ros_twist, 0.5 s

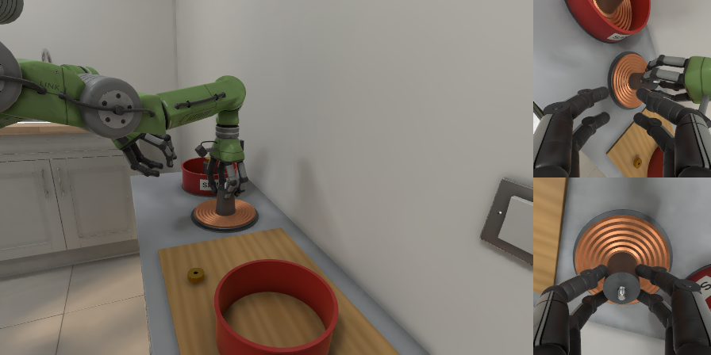R 559 141 957, 0 -1 -100, -45 89 -1, 32, tips 19 -24 146, 18 24 147, -18 25 147, -18 -25 147. L 401 178 1027, 66 0 -75, 70 -36 62, 32, tips 18 24 146, 18 -24 146, -18 -24 146, -18 24 146. Base. Camera 398 -603 1293, 32 88 -36, 94 -32 7

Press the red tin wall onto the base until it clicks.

right_twist: {linear: {x: 0.007, y: -0.112, z: 0.122}, angular: {x: 0.06, y: 0.03, z: 0.01}}
right_gripper: {position: 0.042}
right_thumb: {thumb_x: -0.002, thumb_y: -0.008, thumb_z: 0.000}
right_index: {index_x: 0.000, index_y: 0.009, index_z: 0.000}
right_middle: {middle_x: 0.000, middle_y: 0.009, middle_z: 0.000}
right_ring: {ring_x: 0.000, ring_y: -0.007, ring_z: 0.000}
left_twist: {linear: {x: 0.000, y: 0.001, z: 0.000}, angular: {x: 0.00, y: 0.00, z: 0.00}}
left_gripper: {position: 0.032}
left_thumb: {thumb_x: 0.000, thumb_y: 0.000, thumb_z: 0.000}
left_index: {index_x: 0.000, index_y: 0.000, index_z: 0.000}
left_middle: {middle_x: 0.000, middle_y: 0.000, middle_z: 0.000}
left_ring: {ring_x: 0.000, ring_y: 0.000, ring_z: 0.000}
cmd_vel: {linear: {x: 0.000, y: 0.000}, angular: {z: 0.000}}
